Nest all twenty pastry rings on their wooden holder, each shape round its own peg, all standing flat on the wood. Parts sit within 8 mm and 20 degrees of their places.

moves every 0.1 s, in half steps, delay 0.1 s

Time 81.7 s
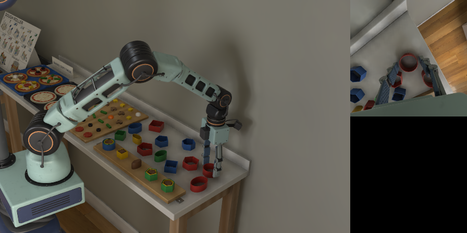C529 R545734582500600500542500409068e481619541

hold
hold
R500500500500500500484
hold
hold
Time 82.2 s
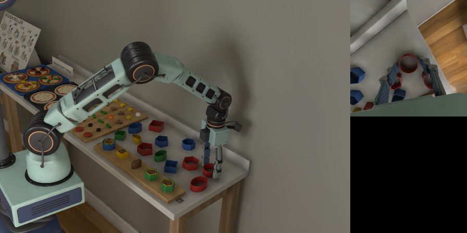C529 R545735582500600500542500409065e482619541

hold
hold
R500500500500500500494
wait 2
R500476500
R498454502
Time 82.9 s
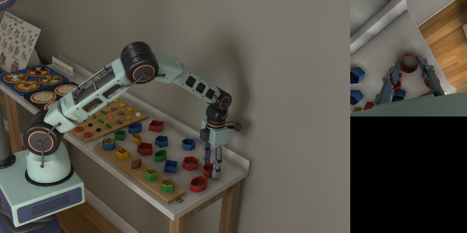C529 R545735582500600500542500409056e482619541

R484446505
R469452509
R444458519
R419462527
R409468530
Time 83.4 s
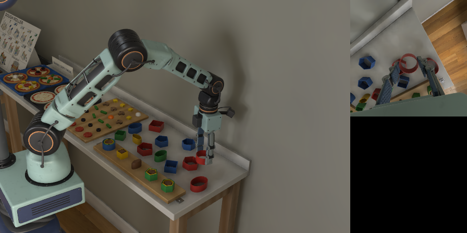C529 R535722585501600501542500409056e473610541

R409474530
R409482532
R409488530
R409494530e455476506
R409498530
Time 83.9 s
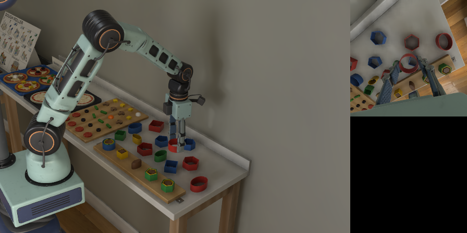C529 R510716593501600501542500409056e457598543

R409500528
R409500530500500502500
R407500530
R409500530
R409500530
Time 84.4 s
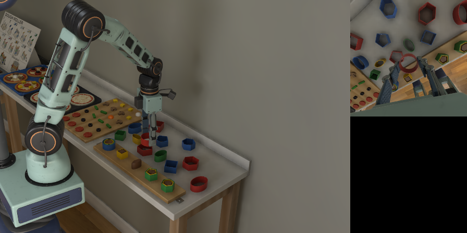C529 R485716602501600500542500409056e443593546

R411500530
R411502530
R409504530
R411514528
R421526527500500502500
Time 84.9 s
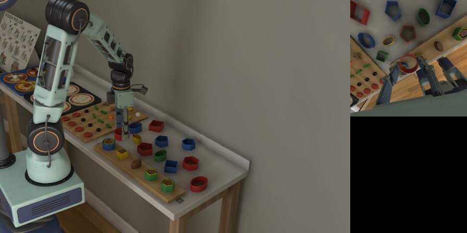C529 R462716609501600500542500409056e432590549

R444530519
R469526511
R488516505
hold
hold
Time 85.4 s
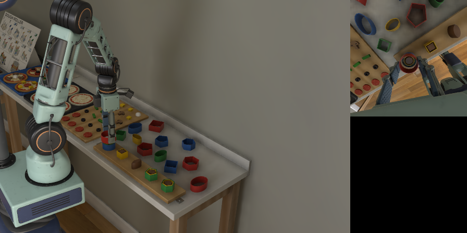C529 R449723614500600500542500409056e434591553

hold
R500502498
R500508496
R500516498
R500522500
R500526500e527510514
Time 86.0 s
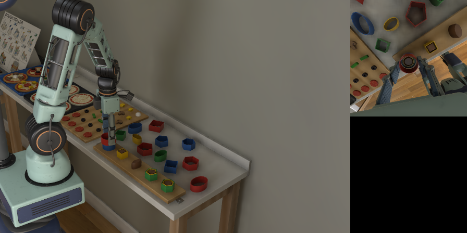C529 R449725614500600500542500409056e435591554

R500526500e527512514
R502520502500500500500
R500516500
hold
hold
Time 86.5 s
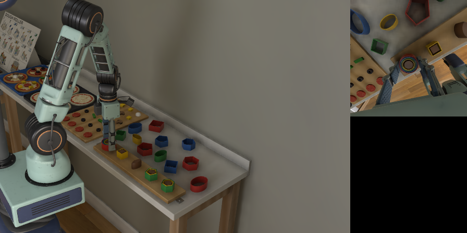C529 R449731614500600500542500409056e441594558

hold
R500500500500500500510
R500500500500500500506
hold
hold
R500488500
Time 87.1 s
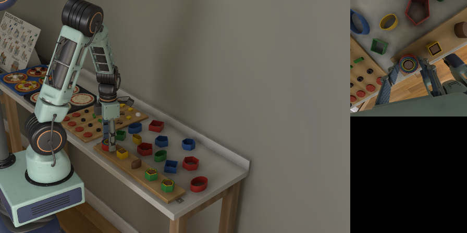C529 R449731614500600500542500409063e441594558

R500466500
R502458504500506500500
R503470510500516500500
R508484523500524500486
R515490539500530500500
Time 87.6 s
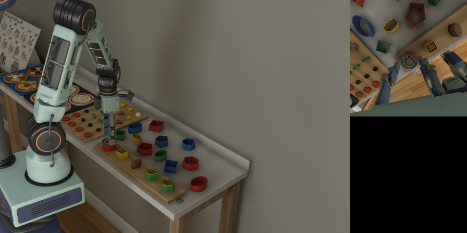C529 R449724615500600500536500407062e436591554

R516494548498532500500
R516498548500534500500
R516500548500534500500
R518500548500534500500
R518504550500534500500
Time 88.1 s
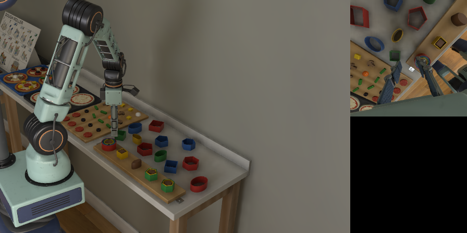C529 R453722626500600499506499400048e441595562

R516510546502532500500
R513514537502530500500
R508514523500524500500
R503508512500514498500
R502502504502506498500
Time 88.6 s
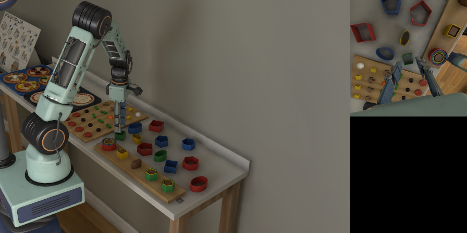C529 R457725637499600499477499403048e445600571

R500500500
hold
hold
R500514498500498500500
R500528496
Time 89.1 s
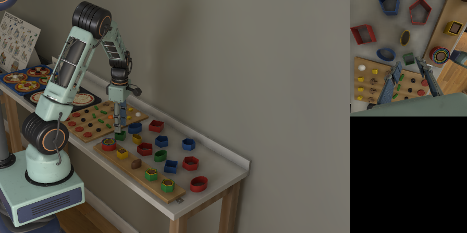C529 R457725638500600500475500403048e445600571

R500536498
R498534500e519516514
R498526500e517512510
R500518500e507508507
R500510500e502504504
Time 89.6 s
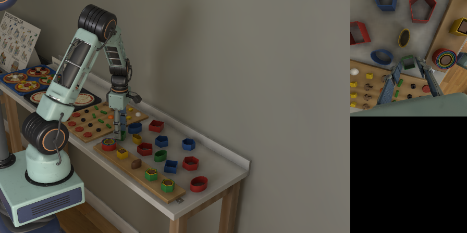C529 R457734637500600500475500403048e448603574

R500504500e502502502
hold
hold
R500500500500500500483
hold
hold
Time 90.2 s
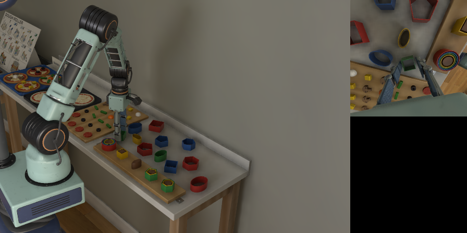C529 R457735637500600500476500403048e449604575

hold
hold
hold
R500500500500500500494
hold
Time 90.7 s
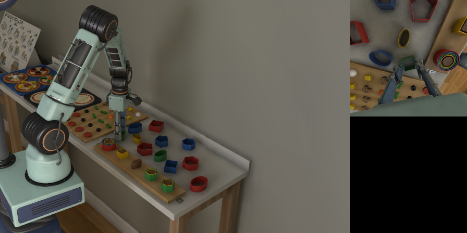C529 R457735637500600500475500403036e449604575

hold
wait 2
R500476500
R500454498
R503448484500510500500
R505456464500522502500
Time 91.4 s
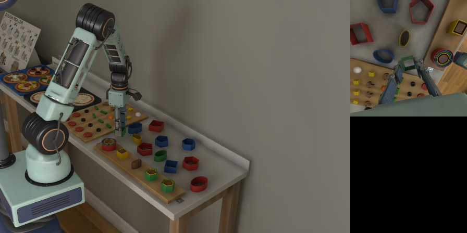C529 R457728637500600500474500403036e447601572

R510464437500528502500
R514470413498532500500
R515478401498534500500
R515488399498536500500
R517500403498536500500
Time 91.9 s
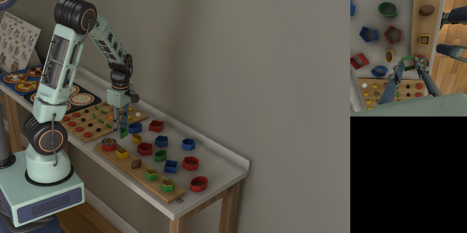C529 R461720616500600501448501415036e436592557

R514510411498534500500
R512514437498528500500
R505512464498520500500
R503508486498512500500
hold
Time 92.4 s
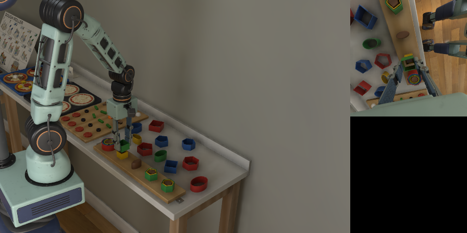C529 R463722598500600500427500431036e428589549

hold
hold
R496500500
R494502497500502502500
R496506498
R500510500500502500500
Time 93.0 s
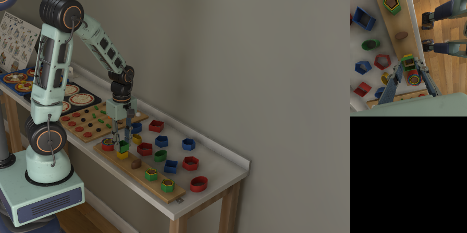C529 R463723598500600500426500432036e428589549

R500516500
R500520500
R500522500
R500524500
R500520500
